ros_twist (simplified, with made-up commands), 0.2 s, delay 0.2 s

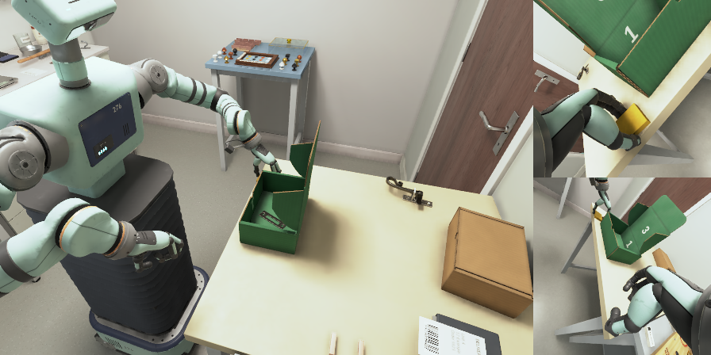R 385 -254 131, 0 0 -100, 68 73 0, 21, tips 14 16 90, 14 63 91, 5 37 62. L 457 224 12, 0 0 -100, -100 9 0, 40, tips 13 -12 105, 18 -64 105, 3 -64 105. Base. Camera 704 -556 677, -23 74 -63, 95 31 1

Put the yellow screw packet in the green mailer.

right_twist: {linear: {x: 0.000, y: 0.000, z: 0.000}, angular: {x: 0.00, y: 0.00, z: 0.00}}
right_gripper: {position: 0.022}
right_thumb: {thumb_x: 0.000, thumb_y: 0.000, thumb_z: 0.000}
right_index: {index_x: 0.000, index_y: 0.000, index_z: 0.000}
right_middle: {middle_x: 0.000, middle_y: 0.000, middle_z: 0.000}
left_twist: {linear: {x: 0.000, y: 0.000, z: 0.000}, angular: {x: 0.00, y: 0.00, z: 0.00}}
left_gripper: {position: 0.023}
left_thumb: {thumb_x: 0.002, thumb_y: -0.014, thumb_z: -0.002}
left_index: {index_x: 0.000, index_y: 0.001, index_z: -0.002}
left_middle: {middle_x: 0.000, middle_y: -0.014, middle_z: -0.004}
cmd_vel: {linear: {x: 0.000, y: 0.000}, angular: {z: 0.00}}
